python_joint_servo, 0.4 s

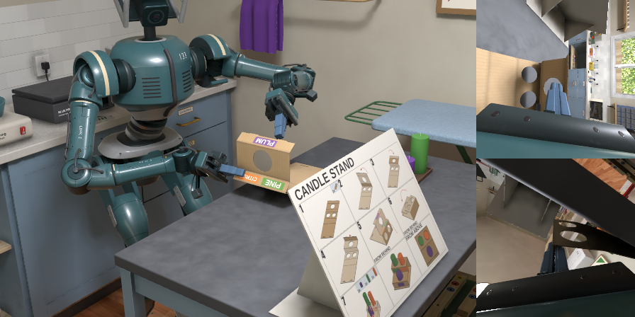R joints 35 29 -66 110 -44 -51 43, 546 -37 889, 96 28 3, -19 74 -65, 1. L joints 74 42 -69 102 -114 41 80, 591 59 992, 62 -63 -47, -2 -61 80, 0. Torso joints 312. Camera 1744 -941 1498, -75 56 -35, 61 80 -3
right.servo_j([0.614, 0.514, -1.161, 1.912, -0.760, -0.893, 0.752])
right.gripper.move(0.001)
left.servo_j([1.291, 0.742, -1.200, 1.781, -1.985, 0.721, 1.390])
left.gripper.move(0.000)
torso.move(0.312)

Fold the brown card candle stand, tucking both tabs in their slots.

right.servo_j([0.660, 0.520, -1.207, 1.921, -0.730, -0.928, 0.597])
right.gripper.move(0.000)
left.servo_j([1.221, 0.906, -1.193, 1.702, -1.401, 0.709, 0.284])
